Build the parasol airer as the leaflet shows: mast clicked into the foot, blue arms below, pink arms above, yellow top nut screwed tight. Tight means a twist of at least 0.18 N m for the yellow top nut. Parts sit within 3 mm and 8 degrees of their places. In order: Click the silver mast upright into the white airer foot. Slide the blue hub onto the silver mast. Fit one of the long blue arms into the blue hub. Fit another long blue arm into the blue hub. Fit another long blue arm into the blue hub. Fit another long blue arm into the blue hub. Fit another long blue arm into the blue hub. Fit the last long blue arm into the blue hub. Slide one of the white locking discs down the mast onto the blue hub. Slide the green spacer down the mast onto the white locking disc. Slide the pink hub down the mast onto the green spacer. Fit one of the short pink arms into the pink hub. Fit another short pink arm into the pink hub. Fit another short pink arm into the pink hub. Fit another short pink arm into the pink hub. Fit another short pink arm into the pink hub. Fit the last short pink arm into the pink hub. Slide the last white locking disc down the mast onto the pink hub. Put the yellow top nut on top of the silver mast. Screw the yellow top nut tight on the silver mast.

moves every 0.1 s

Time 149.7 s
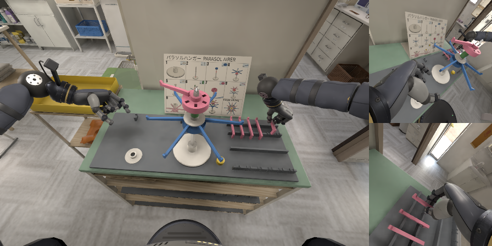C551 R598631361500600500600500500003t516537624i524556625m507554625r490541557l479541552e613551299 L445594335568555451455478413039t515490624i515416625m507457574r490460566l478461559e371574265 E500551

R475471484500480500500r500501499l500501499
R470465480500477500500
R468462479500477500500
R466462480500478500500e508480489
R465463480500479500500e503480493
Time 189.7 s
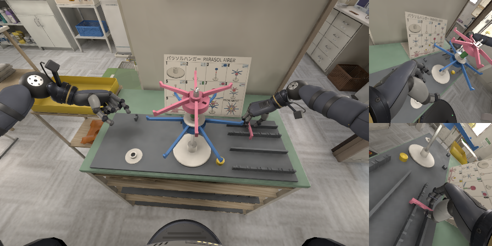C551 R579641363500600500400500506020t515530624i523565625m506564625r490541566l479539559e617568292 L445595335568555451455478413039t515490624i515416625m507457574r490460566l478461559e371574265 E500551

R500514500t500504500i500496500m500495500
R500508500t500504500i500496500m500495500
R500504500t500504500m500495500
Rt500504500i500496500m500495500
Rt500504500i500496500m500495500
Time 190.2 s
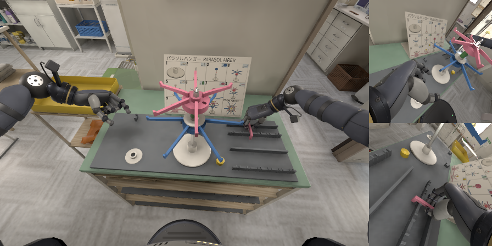C551 R579645363500600500400500506008t515535624i523560625m506557626r490541566l479539559e616570293 L445595336568555451455478413039t515490624i515416625m507457574r490460566l478461559e371574265 E500551

Rt499500500i500496500m500499500
Ri500496500
Ri500496500
Rt500504499i500500499m500498499
Rt501510497i500498499m500495498r500500499l500501499
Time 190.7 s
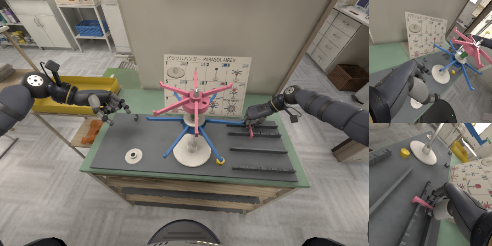C551 R579645363500600500400500506006t515535625i524555626m506556626r490541566l479539559e616570293 L445595335568555451455478413039t515490624i515416625m507457574r490460566l478461559e371574265 E500551

Rt502515495i499496498m500493497r500500497l501500497
R500498500t502516495i499494498m500492497
R500489500t501514495i498493497m499492496r500500497l501500497
R500479500r500500497l501500497e505487499
R500474500
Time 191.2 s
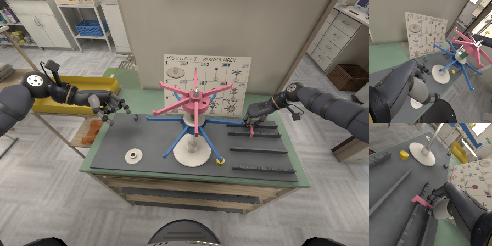C551 R579641363500600500400500506003t515537624i523556625m506555625r490540562l479539555e617567292 L445595335568555451455478413039t515490624i515416625m507457574r490460566l478461559e371574265 E500551

R499476499r500500497l500500498
R499485499
Rr500501497l500501498
hold
hold
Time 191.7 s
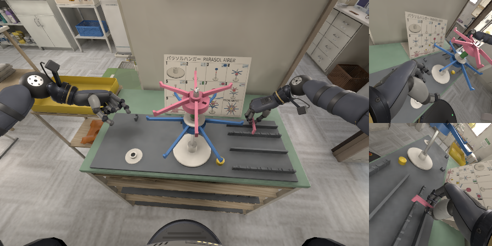C551 R579634362500600500400500506003t515537624i523556625m506555625r490541558l479540553e619564291 L445595336568555451455478413039t515490624i515416625m507457574r490460566l478461559e371574265 E500551

R498493499500503500500r499501498l500501499
R495484497500508500500
R492471493500514500500
R489460490500520500500r500501499l500501499
R486453489500524500500e519474476
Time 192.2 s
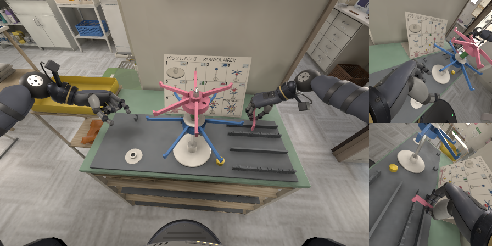C551 R575623360500600500403500526003t515537624i523556625m506555625r490542556l479541551e625559284 L445595335568555451455478413039t515490624i515416625m507457574r490460566l478461559e371574265 E500551

R484452488500525501500e517473476
R482452487500526501500
R482453486500527501500
R481454485499527501500
R480455483499527500500
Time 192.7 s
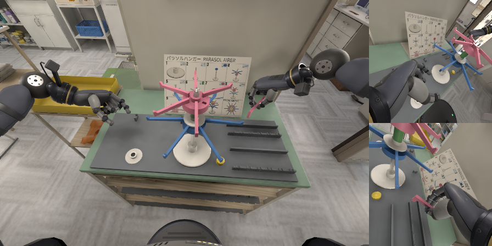C551 R566597353500600500427500568003t515537624i523556625m506555625r490542556l478542551e632547274 L445595336568555451455478413039t515490624i515416625m507457574r490460566l478461559e371574265 E500551

R478457481499527500500
R476459480500528501500
R473461479500528501500
R472464478499528500500e487473516
R469468477499529500500e480467523
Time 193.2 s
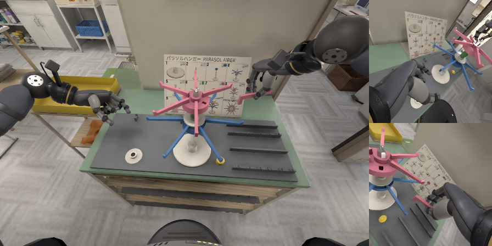C551 R553575342500600501470499595003t515537624i523556625m506555625r490542556l478542551e629536276 L445595336568555451455478413039t515490624i515416625m507457574r490460566l478461559e371574265 E500551

R466472477499529500500
R462477478499530500500
R460484480499530500500
R459495483500529500500e444464537
R461504486501528499500e441468533
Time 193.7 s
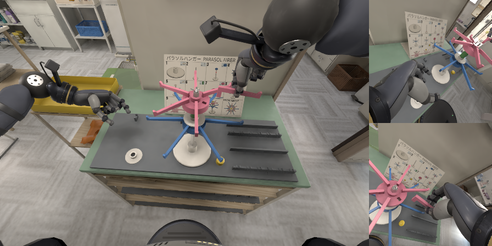C551 R533565330500600501524499597003t515537624i523556625m506555625r490542556l478542551e607517293 L445595336568555451455478413039t515490624i515416625m507457574r490460566l478461559e371574265 E500551

R471508490501521499500e451478523
R482507494501513499500t500513496r500501500e467485512
R493504497500506500500e483491504
R499501499
hold
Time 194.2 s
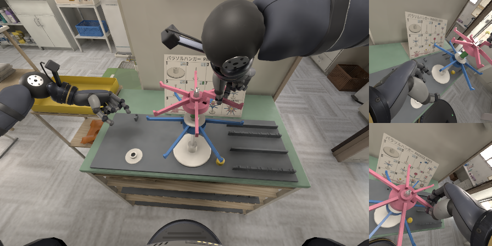C551 R524567327502600503545497589003t515537624i523556625m506555625r490543556l478542551e592509300 L445595336568555451455478413039t515490624i515416625m507457574r490460566l478461559e371574265 E500551

R500500500500500500500
hold
hold
R501502500499500500500
R502504500498501500500
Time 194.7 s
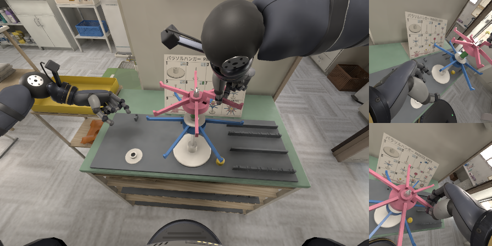C551 R525568327502600502546497589003t515537624i523556625m506555625r490543556l478542551e592509300 L445595336568555451455478413039t515490624i515416625m507457574r490460566l478461559e371574265 E500551

R501504500498501501500
R500504500
R500504499
R500504499
R500505500
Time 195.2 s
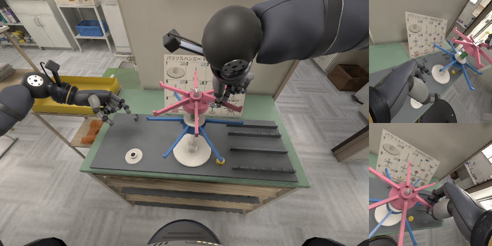C551 R525570327501600501546499589003t515537624i523556625m506555625r490543556l478542551e592511300 L445595335568555451455478413039t515490624i515416625m507457574r490460566l478461559e371574265 E500551

R500506500
hold
hold
hold
R500501500499500499500
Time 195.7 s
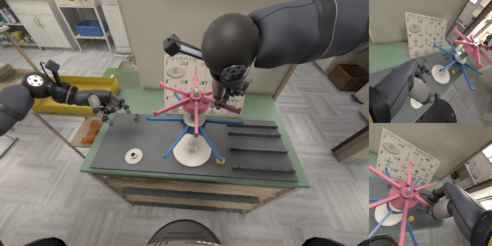C551 R525572327501600501546499589003t515537624i523556625m506555625r490543556l478542551e592511301 L445595336568555451455478413039t515490624i515416625m507457574r490460566l478461559e371574265 E500551

R499503501
R499505501499500499500
R499506500
R500506500
R500506500501500501500
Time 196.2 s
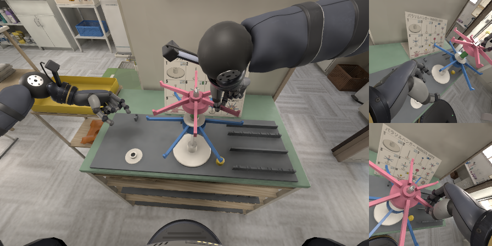C551 R524574327503600499546499589003t515537624i523556625m506555625r490543556l478542551e591512302 L445595336568555451455478413039t515490624i515416625m507457574r490460566l478461559e371574265 E500551

R500504500
hold
hold
Rt500507498i500497499m500496498 L498508499501499501500
R500499500t501500500i500499500m500499500 L496519497504498502500
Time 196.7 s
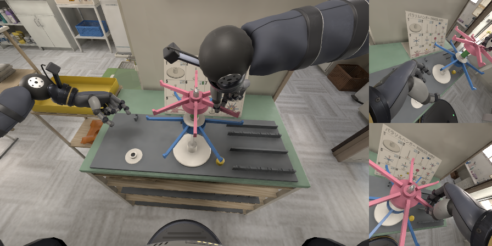C551 R524575327502600500546499589004t514536624i523556625m506555625r490543556l478542551e591513302 L445597335568556453457479413039t515490624i515416625m507457574r490460566l478461559e370574264 E500551

Rt500499500i500502500m500502500 L492534495507496503500
R499499500t500497500i500503500m500503500 L490548493510495505500
R499498500t500497500i500504500m500504500 L488556491511494506500
R500496500t500493500i500508500m500509500r500499502l500499501 L488559491511493506500e494498479
R501488500t500485500i500516501m500516500r500500504l500498505 L489557491511493506500
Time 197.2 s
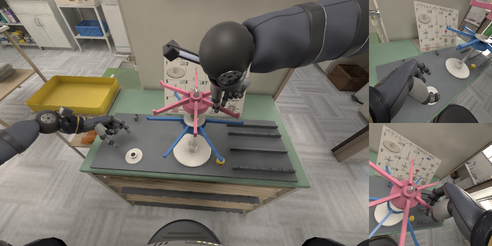C551 R524573327502600500546499589017t515530625i523562625m506562625r490543557l478541551e591512302 L439625332566570471467492406039t515490624i515416625m507457574r490460566l478461559e367574253 E500551

R505480501500499501500t500479500i500523501m500522500r500499504l500499504 L490553492511494506500
R520477508501494504500t500481500i500519501m500520500r500497504l501498504 L493540493508496506500
R536481514503489508500i500511500r500497504l501499504e555514469 L496525495505497504500
R547496516504486510500m501505500r500499504l501499504e566530461 L500511498
R549514515504485511500r500501503e566544456 L501503500501499501500
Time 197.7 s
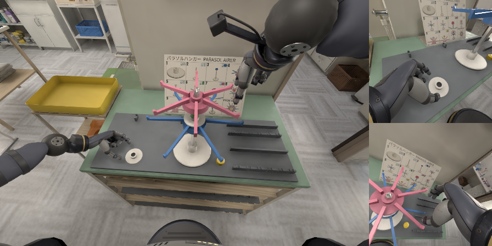C551 R539567334490599503531500595060t514509625i523584626m506585626r490540564l479539558e612518290 L436641330562576483473500404039t515490624i515416625m507457574r490460566l478461559e367577249 E500551

R543531511503485511500r500500502e555550455
R534543506503487509500r500500502l500500501
R525550502502488508500 L499500500
R519554499501489509500
R514557496501490509500
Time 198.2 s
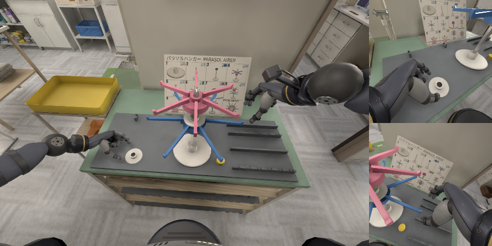C551 R554591336471596502507500600061t514509625i523584626m507585626r490540566l479539560e634542268 L436641330562577483474500404039t515490624i515416625m507457574r490460566l478461559e367576248 E500551

R509558493501490508500
R502558491501490507500
R496558490500490507500e503514494
R490557488499490508500e499511503
R486555486499491508500e497513509
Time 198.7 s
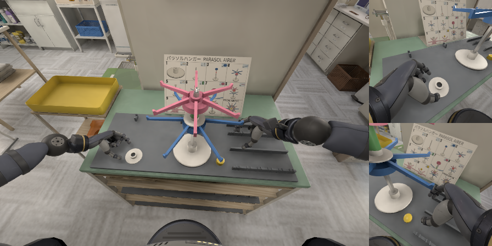C551 R553622330459591495488500599060t514509625i523584626m507585626r490540566l479539560e637553261 L436641330562577483474500404039t515490624i515416625m507457574r490460566l478461559e367576248 E500551

R482551484499491507500e495515515
R481544484499492507500
R484531488499494505500
R489519492499496503500
R495509497
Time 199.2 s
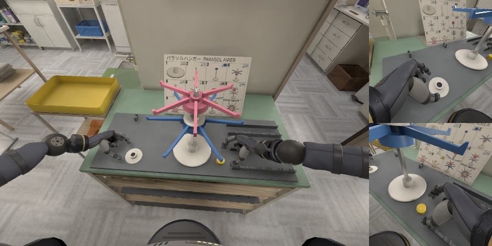C551 R545639323452587488477500597060t514509625i523584626m507585626r490540566l479539560e634560267 L436641330562577483474500404039t515490624i515416625m507457574r490460566l478461559e367576248 E500551

R499503499
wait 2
Ri500501500
Rt501498500i500504500m499495498
Rt500491500i497511500m498481489
Rt500484499i494517499m499463468
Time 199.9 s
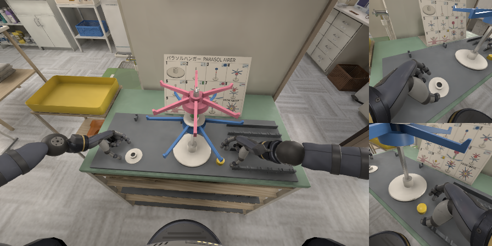C551 R544640323451587488477500597063t515504625i522592626m505571619r490540566l479539560e634561268 L436641330562577483474500404039t515490624i515416625m507457574r490460566l478461559e367576248 E500551

Rt500482498i494517498m500466460
Rt501487498i495510498m502480462
Rm501494479
Rt500497500
Rm500500497
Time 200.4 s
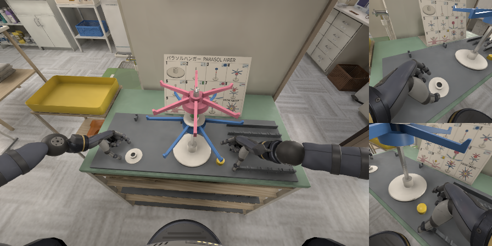C551 R544640323451587488477500597072t515487623i516605624m506543576r490540566l479539560e634561268 L436641330562577483474500404039t515490624i515416625m507457574r490460566l478461559e367576248 E500551

hold
L503504499t500493500i500505500
L509510497
L513515496i500505500
L514517496t500496500i500505500
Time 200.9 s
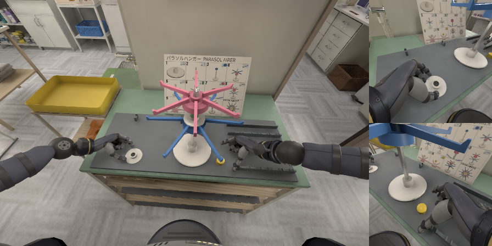C551 R544640323451587488477500597072t515488623i516605624m506544574r490540566l479539560e634561268 L440646329562577483473500404030t515484624i515421625m507457574r490460566l478461559e368579249 E500551

L511514497i500505500
L508510498t500497500i500505500
L504506499t500496500i500505500
L502502499t500496500i500505500
Lt499496500i499504500
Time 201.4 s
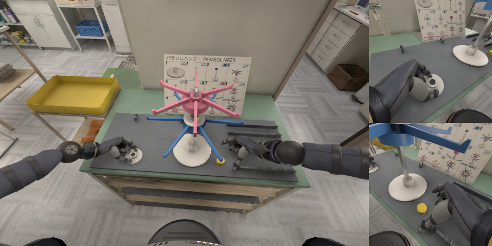C551 R544640323451587488477500597072t515488623i516605624m506544574r490540566l479539560e634561268 L443649328562577483473500404021t516479624i516429625m507457574r490460566l478461559e369582250 E500551

Lt499496500i500505500
Lt499496500i500505500
Lt499495500i500505500
Lt499495500i499500500
Lt499495500
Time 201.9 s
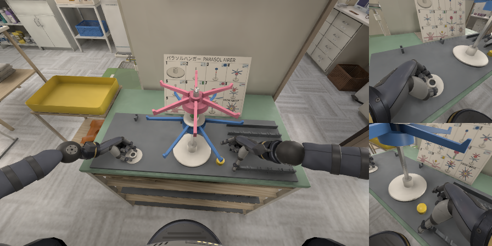C551 R544640323451587488477500597072t515488623i516605624m506544574r490540566l479539560e634561268 L443649328562577483474500404014t516474625i515432626m507457574r490460566l478461559e369582250 E500551

Lt499495500i500499500
Lt499495500
Lt500496499i501506499
Lt500490497i502513497m500500498r500500498l501500498
L500498501t500484494i502520494m500500497r500500497
L500493500t500485495i502518495m500500497l501500497
L500484500t500490497i501510497m500500497r500500497
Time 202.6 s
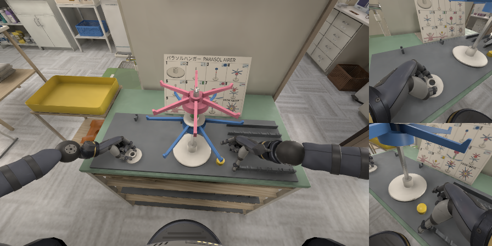C551 R544640323451587488477500597072t515488623i516605624m506544574r490540566l479539560e634561267 L443647328562577483474500404011t515471624i515434625m507457571r490460563l479461557e369582250 E500551

L501475501t500492498i501508498m500500497r500500497l501500498
L501475502m500500497l500500498
L501481502t501492498m500500497r500500497l500500498
L501489501m500500497l500500498
L501495500
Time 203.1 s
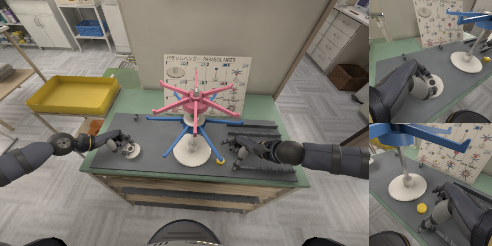C551 R544640323451587488477500597072t515488623i516605624m506544574r490540566l479539560e634561268 L444638329562577483474500404012t516472624i515433625m507456566r490460559l479461554e367576250 E500551

Lm500500497r500499498l500499498
hold
hold
Rt500510502i499492502 L500492501m500499499r499499499l500499499
Rt500514502i499489502 L501482502500501500500
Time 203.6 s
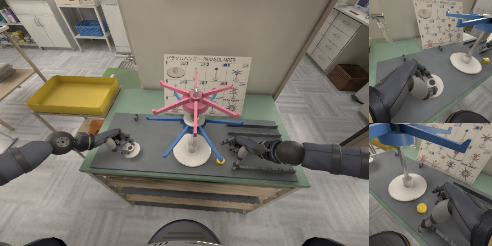C551 R544640323451587488477500597066t515491624i515601625m506544574r490540566l479539560e634561268 L444635329562577483473500404012t516472624i515433625m507456564r490459557l478459552e367575250 E500551

Rt500514501i500488501 L502467504
Rt500509500i500489500 L504455505r500499499l500499499
Ri500491500 L505446506
Ri500497500 L508442506500501499500t500490498r500499499
Rt500501498i500497500 L512441506t500488497i502511497m500499499e500490509
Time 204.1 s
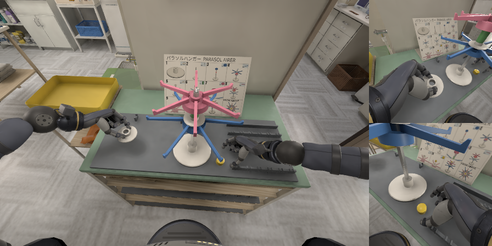C551 R544640323451587488477500597046t515504625i515587626m506544574r490540566l479539560e634561268 L446612332562577483472500404012t516472624i515433625m507456563r490458556l478458551e365568251 E500551

Rt500497500 L516442507t500487497i502513497e502493515
Rt500504501i500492500m500500498r500500499l500501499 L521444508500501500500t501485496i502514496
Rt500501500i500501500m500500499r499500500l500501500 L525446508t501483495i502516495
Rt500507500i500497500r500500499l500500499 L530449508t502481494i503518494
Rt500498499i500503499m500500501r500500501l500500501 L534451507500501499500i503518495
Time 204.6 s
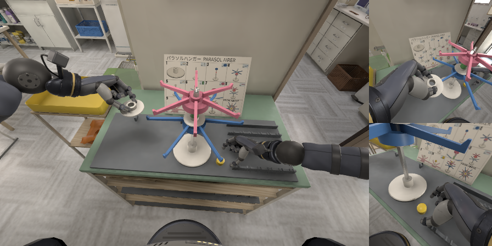C551 R544640323451587488477500597041t515508625i515583626m506544573r490540566l478539559e634561268 L460579336562576482471500404012t516471624i515434625m507455562r490457556l478458551e369568264 E500551

Rt500502500 L538454506
Rt500502500i500497500r500500501l501500500 L540456505
Rt500510500i500491500m500500498r500500497l501500498 L544460503500501500500t501485496i502515496
Rt500499500i500499501m500500501r500500499l501500500 L548464501t500491498i501510498r500499499
Rt500499500i500504500m500500501l500500501 L552471500t500492498i501508498
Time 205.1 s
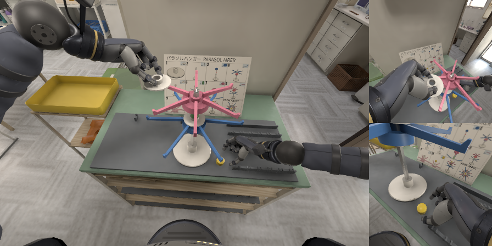C551 R544640323452587488477500597036t515511625i515580626m506544574r490540565l479539559e634561268 L484557338562576481470500405012t516471624i515433625m507455562r490457556l478458551e384565290 E500551

Rm500500501r500500501 L554479498500501499500e538484539
Rr500500501 L552496497
L545511497t501490497i502510497
L531515497t501488497i502512497
L518513497t501486496i502514496
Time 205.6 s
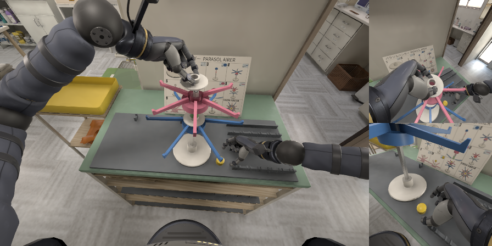C551 R544640323451587488477500597040t515509625i515584625m506544574r490540566l479539560e633561267 L507558337562576480469500405012t516472624i515433625m507455562r490457555l478458551e400563305 E500551

L507508498t501488497i502511497
Lt500492498i501508498
hold
hold
L500503500
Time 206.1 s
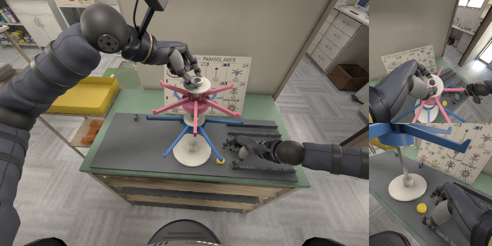C551 R544640323451587488477500597040t515509625i515584625m506544574r490540566l479539560e634561268 L508560337562576480469501405013t516472624i515433625m507455562r490457555l478458551e401564306 E500551

L500507500500501501500
L499510500
L499510500
L500508500
L500506500
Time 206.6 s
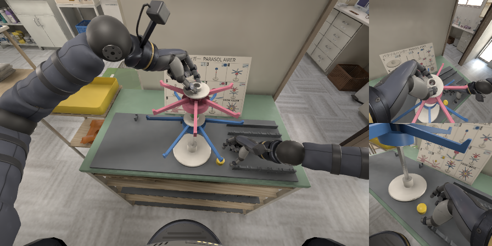C551 R544640323451587488477500597040t515509625i515584625m506544574r490540566l479539560e634561268 L508565337561576479468500405013t516472624i515433625m507455562r490457555l478458551e401566305 E500551

L500506500
L500506500
L500505500
L500505500
L500507500
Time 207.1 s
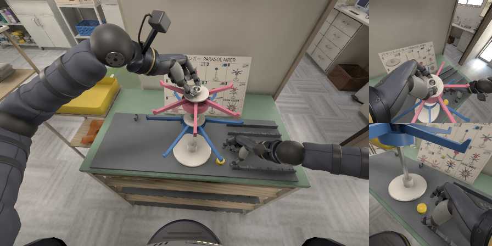C551 R544640323451587488477500597040t515509625i515584625m506544574r490540566l479539560e634561268 L508568337561576479468500405013t516472624i515433625m507455562r490457555l478458551e400568304 E500551

L500508499
hold
hold
Lt500489497i501510498
Lt501487497i502511498
Lt500486496i502513497
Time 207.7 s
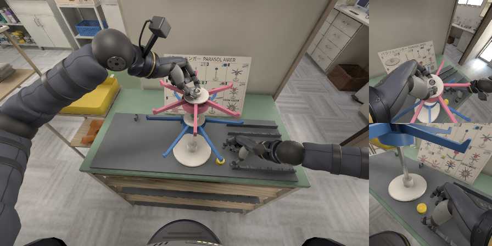C551 R544640323451587488477500597040t515509625i515584625m506544574r490540566l479539560e634561268 L508569337562576480468500405012t516471624i515433625m507455562r490457555l478458551e400569304 E500551

R497504499t500504500i500495500 Lt501483495i503516495
R493512499 Lt501482494i503518494
R491517498i500495500
R489519497t500503500i500495500 L500501501
R491516498i500495500
